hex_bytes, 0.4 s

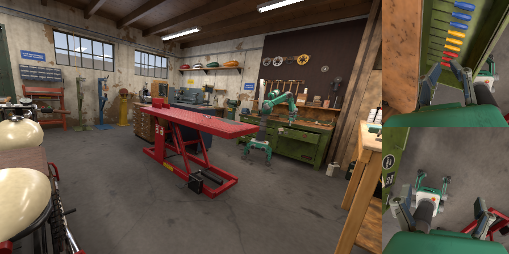R 1770 452 2714, 2 100 -1, -46 0 -89, 116. L 2010 414 2995, 14 98 10, -34 14 -93, 21. Base. Camera 709, 2 22 97, 100 -8 0

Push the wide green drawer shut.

45A9827747F88307D7000783C738B693C8D26C1FFF800800800
